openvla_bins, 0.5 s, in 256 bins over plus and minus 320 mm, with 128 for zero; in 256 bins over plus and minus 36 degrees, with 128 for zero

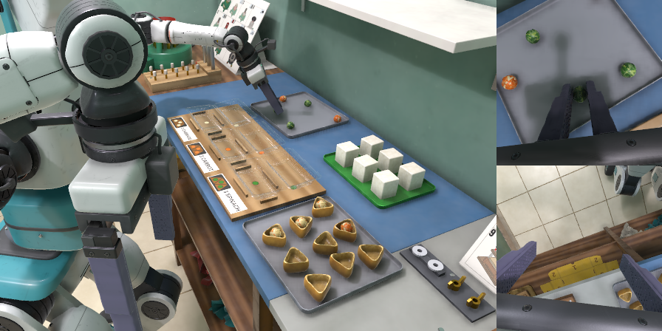R -112 120 465, 1 84 55, 9 -55 83, 128. L 95 -186 1336, 51 70 51, 8 54 -84, 22. Base. Camera 616, -1 -84 -55

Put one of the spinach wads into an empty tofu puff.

128 128 128 128 128 128 255 131 129 84 128 138 134 43 128 128 128
